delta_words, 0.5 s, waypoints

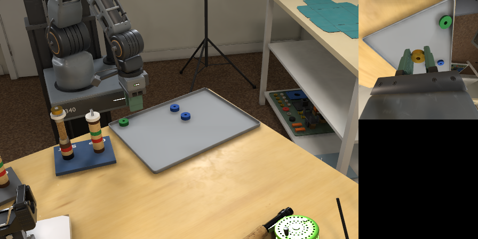R -161 608 1027, 0 100 0, -41 0 91, 27. Base. Camera 729, -2 55 84, 100 4 0

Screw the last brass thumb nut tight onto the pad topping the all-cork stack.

R left 69 up 49 near 38 ccw 44 close 6 B500500500
